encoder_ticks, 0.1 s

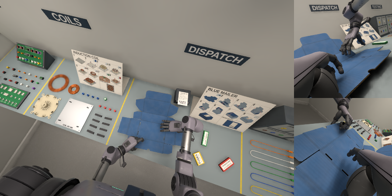R joints 2 -5 83 29 -94 -99, 345 -146 894, -4 -4 -100, -18 98 -3, 96, tips 15 -37 107, 29 132 104, 5 133 105, -19 133 102, -45 124 83. L joints -39 -3 98 85 -37 -84, 188 61 883, 20 -51 -84, -86 32 -40, 29, tips 16 -16 108, 24 -77 110, 5 -44 75, -11 -40 66, -27 -38 60. Torso joints 700. Base. Camera 214 16 1788, 35 10 -93, 28 -96 0
2073,1989,2995,2378,978,920,96,15,-37,107,29,132,104,5,133,105,-19,133,102,-45,124,83,1606,2009,3164,3014,1626,1092,29,16,-16,108,24,-77,110,5,-44,75,-11,-40,66,-27,-38,60,700,0,0,2048

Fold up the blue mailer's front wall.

2061,1981,2948,2354,1030,895,96,15,-38,106,29,132,105,5,133,105,-19,133,102,-45,125,81,1607,2009,3164,3014,1626,1092,29,16,-16,108,24,-77,110,5,-44,75,-11,-40,67,-27,-38,60,701,0,0,2048
